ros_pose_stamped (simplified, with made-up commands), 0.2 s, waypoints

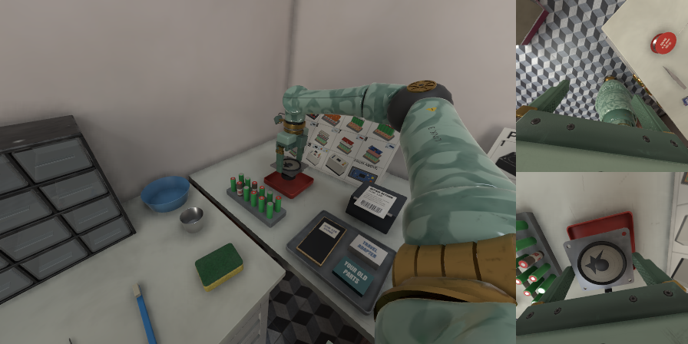R 524 -544 915, 0 0 -100, 1 -100 0, 102. L 239 479 958, 1 0 -100, 57 -82 1, 110. Base. Head -44 34. Camera 187 -62 1265, 60 -57 -56, -69 -72 0
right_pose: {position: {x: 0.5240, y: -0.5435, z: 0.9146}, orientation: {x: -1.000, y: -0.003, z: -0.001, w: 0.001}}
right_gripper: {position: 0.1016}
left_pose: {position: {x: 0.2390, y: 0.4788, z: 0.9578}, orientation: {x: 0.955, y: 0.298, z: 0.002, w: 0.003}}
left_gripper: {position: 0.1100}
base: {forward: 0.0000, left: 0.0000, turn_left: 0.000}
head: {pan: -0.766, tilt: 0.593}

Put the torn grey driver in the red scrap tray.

right_pose: {position: {x: 0.5276, y: -0.5488, z: 0.9094}, orientation: {x: -1.000, y: -0.004, z: -0.005, w: -0.001}}
right_gripper: {position: 0.0918}
left_pose: {position: {x: 0.2386, y: 0.4792, z: 0.9575}, orientation: {x: 0.955, y: 0.298, z: 0.002, w: 0.003}}
base: {forward: 0.0001, left: 0.0001, turn_left: 0.000}
